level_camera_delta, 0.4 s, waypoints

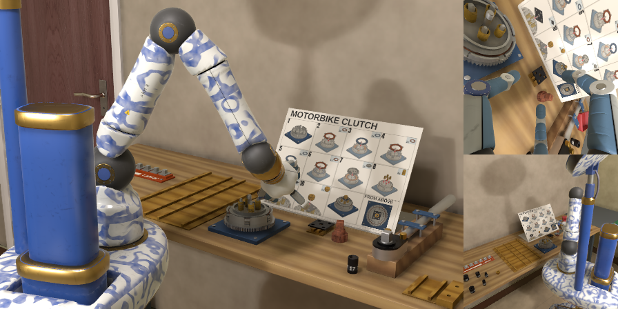R 146 562 1570, 36 59 73, 91 -38 -14, 74, tips 0 -45 147, 39 22 146, -39 23 146. Base. Camera 693, 0 28 96, 100 0 0

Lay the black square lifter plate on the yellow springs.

R499500500500500500501t500500500i500500500m500500500 B492477500
